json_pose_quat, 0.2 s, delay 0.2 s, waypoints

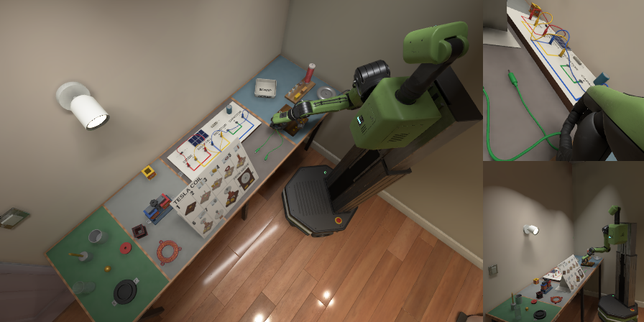R 362 -263 50, 3 -2 -100, 96 -29 4, 0, tips 16 42 105, 20 49 107, 6 45 63, -10 43 56. Base. Camera 655 489 1238, -6 -43 -90, -99 10 1
{"arm": {"position": [0.362, -0.263, 0.050], "rotation": [0.017, 0.804, 0.595, 0.008], "gripper": 0.000, "thumb": [0.016, 0.042, 0.105], "index": [0.020, 0.049, 0.107], "middle": [0.006, 0.045, 0.063], "ring": [-0.010, 0.043, 0.056]}, "base": [0.000, 0.000, 0.000]}

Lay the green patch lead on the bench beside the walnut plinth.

{"arm": {"position": [0.358, -0.268, 0.043], "rotation": [0.019, 0.806, 0.591, 0.011], "thumb": [0.021, 0.060, 0.093], "index": [0.023, 0.031, 0.093]}}
